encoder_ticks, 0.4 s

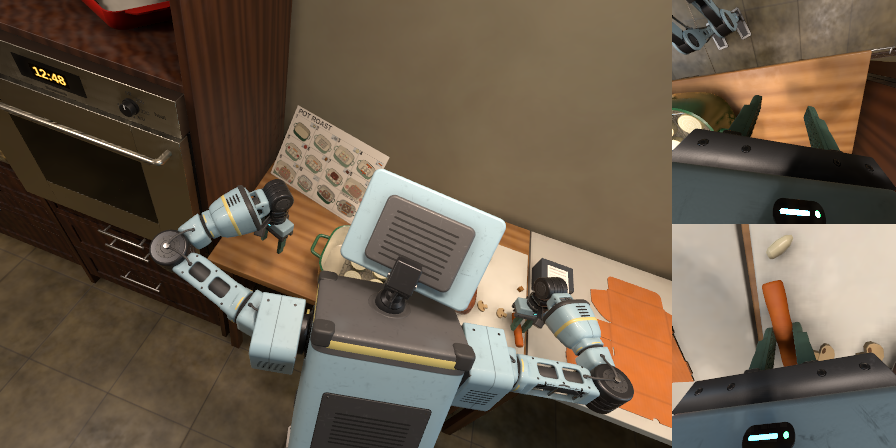R joints 111 98 -90 113 91 -93 18, 316 -534 893, -17 1 -98, 5 100 0, 25. L joints 125 69 -78 125 105 -108 24, 380 329 1031, -6 4 -100, 56 83 0, 60. Torso joints 400. Base. Camera -362 202 2081, 63 -5 -77, 11 -98 15
3311,3161,1020,3332,3086,988,2251,25,3466,2838,1163,3465,3244,820,2318,60,400,0,0,2048

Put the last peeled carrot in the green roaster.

3322,3163,1049,3338,3101,951,2256,23,3466,2839,1163,3465,3244,820,2317,60,400,0,0,2048
